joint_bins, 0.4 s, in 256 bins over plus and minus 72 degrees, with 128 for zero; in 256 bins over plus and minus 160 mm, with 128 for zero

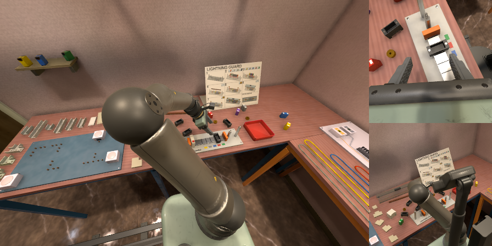R joints -63 35 -71 124 -6 49 -75, 405 -96 100, -15 -60 -79, -96 29 -4, 71. Torso joints 472. Base. Head -12 49. Camera 9 134 630, 65 -13 -75, -20 -98 0

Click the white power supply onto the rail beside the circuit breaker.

131 140 138 103 151 159 146 164 129 128 128 128 128 128
